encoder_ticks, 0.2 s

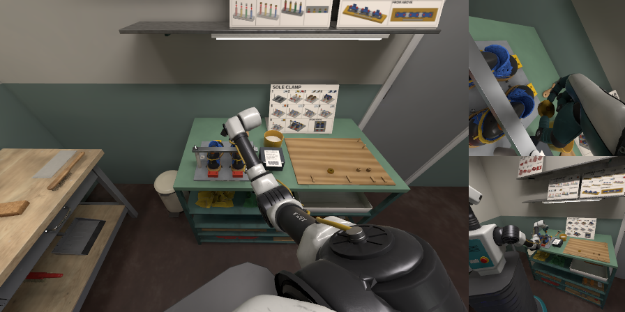R joints 35 16 78 1 -72 -3, 613 -406 178, 5 -25 -97, 99 -10 8, 15, tips 17 25 107, 18 67 108, 7 45 63, -10 43 56, -22 42 51. Torso joints 455. Base. Head -30 45. Camera 63 -45 710, 61 -35 -71, -50 -87 0
2448,2230,2939,2054,1228,2018,15,17,25,107,18,67,108,7,45,63,-10,43,56,-22,42,51,455,0,0,2048,1706,2559

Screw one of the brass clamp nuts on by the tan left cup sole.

2487,2153,2938,2033,1180,1988,0,17,32,104,19,58,104,7,45,63,-10,43,55,-21,42,51,455,0,0,2048,1707,2559
